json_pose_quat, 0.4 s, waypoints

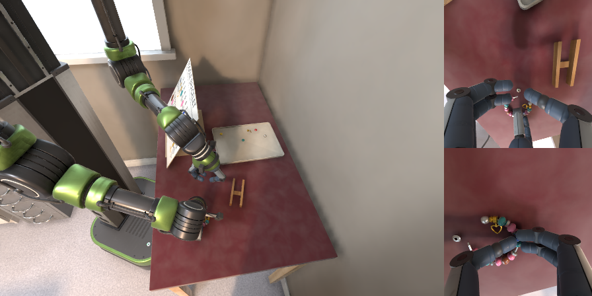R 478 -97 5, 1 -5 -100, 28 -96 5, 1, tips 0 -10 128, 12 6 127, -12 11 131. L 456 46 86, 0 0 -100, 100 -1 0, 16, tips 0 18 130, 12 -16 130, -12 -16 130. Base. Camera 625 -303 732, -20 61 -77, 94 35 2
{"right": {"position": [0.478, -0.097, 0.005], "rotation": [0.024, 0.989, 0.143, 0.003], "gripper": 0.001, "thumb": [0.000, -0.010, 0.128], "index": [0.012, 0.006, 0.127], "middle": [-0.012, 0.011, 0.131]}, "left": {"position": [0.456, 0.046, 0.086], "rotation": [0.001, 0.710, 0.704, 0.001], "gripper": 0.016, "thumb": [0.000, 0.018, 0.130], "index": [0.012, -0.016, 0.130], "middle": [-0.012, -0.016, 0.130]}, "base": [0.000, 0.000, 0.000]}

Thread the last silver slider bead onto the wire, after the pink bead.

{"right": {"position": [0.478, -0.096, 0.003], "rotation": [0.024, 0.989, 0.144, 0.003], "gripper": 0.014, "thumb": [0.000, -0.019, 0.128], "index": [0.012, 0.015, 0.128], "middle": [-0.012, 0.018, 0.131]}}
